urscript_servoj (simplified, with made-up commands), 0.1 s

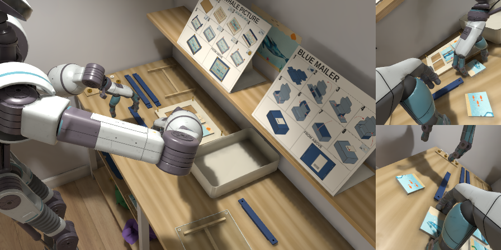R joints 86 37 -110 94 106 -33 -52, 586 -31 26, -1 0 -100, -3 100 0, 82, tips 21 7 153, 33 109 155, 9 109 155. L joints 19 34 -33 137 7 -94 47, 468 126 137, 0 0 -100, -100 -1 0, 82, tips 21 -7 153, 33 -109 154, 9 -109 154. Torso joints 547. Base. Camera -12 -1177 1342, 39 62 -68, 87 -50 5
right: servoj([1.5073, 0.6499, -1.9195, 1.6405, 1.8565, -0.5831, -0.8994])
right: rq_move(80)
right: set_thumb([0.021, 0.007, 0.153])
right: set_index([0.033, 0.109, 0.155])
right: set_middle([0.009, 0.109, 0.155])
left: servoj([0.3249, 0.5922, -0.5842, 2.3972, 0.1217, -1.6433, 0.8173])
left: rq_move(79)
left: set_thumb([0.021, -0.007, 0.153])
left: set_index([0.033, -0.109, 0.154])
left: set_middle([0.009, -0.109, 0.154])
set_torso([0.547])
set_base([0.000, 0.000, 0.0000])

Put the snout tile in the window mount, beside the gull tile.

right: servoj([1.5086, 0.6587, -1.9168, 1.6435, 1.8623, -0.5896, -0.9067])
right: set_thumb([0.022, 0.007, 0.153])
right: set_index([0.033, 0.109, 0.154])
right: set_middle([0.009, 0.108, 0.154])
left: rq_move(78)
left: set_index([0.033, -0.110, 0.154])
